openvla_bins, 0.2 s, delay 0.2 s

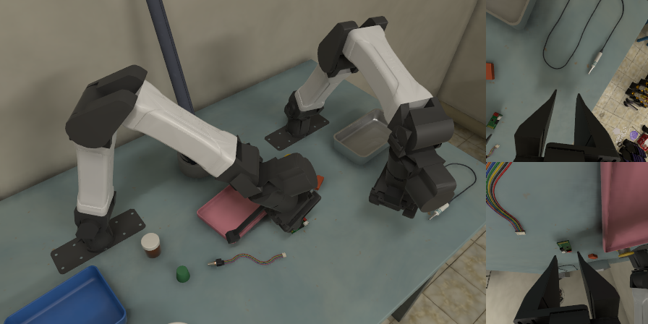R 104 129 873, 54 26 80, -55 -61 57, 36. L 342 49 834, 23 53 82, 82 34 -45, 36. Camera 753, 0 -69 -72

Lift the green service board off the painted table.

129 132 131 128 129 126 123 128 128 128 128 128 128 122
